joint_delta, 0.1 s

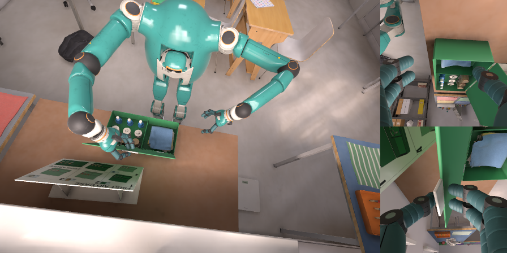R joints 87 40 -43 53 94 -90 -152, 629 -117 292, 0 50 -87, -100 0 -1, 12, tips 0 -15 145, 12 14 146, -12 14 146. L joints 68 89 -69 119 -63 48 31, 386 214 198, 0 -57 -82, 100 0 0, 80, tips 0 49 146, 12 -48 147, -12 -48 147. Torso joints 462. Base. Camera 841 31 1028, -45 12 -89, -11 98 18

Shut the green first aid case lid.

R487515506538501507516491t500506498i500496499m500497499 L500500500500500500500501t500501500i500500500m500499500 B500500500
